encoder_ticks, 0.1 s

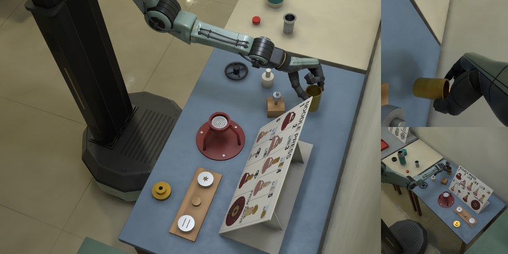R joints -3 24 61 24 -34 -87, 801 71 112, 60 -32 -73, 47 88 0, 30, tips 20 22 148, 20 89 150, 8 52 80, -13 50 71. Torso joints 761. Base. Camera 903 -930 1388, -29 47 -84, 91 41 -8
2011,2324,2738,2321,1663,1057,30,20,22,148,20,89,150,8,52,80,-13,50,71,761,0,0,2048

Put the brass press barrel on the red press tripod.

2010,2324,2744,2315,1658,1063,15,20,38,146,22,72,147,8,52,77,-13,51,68,761,0,0,2048
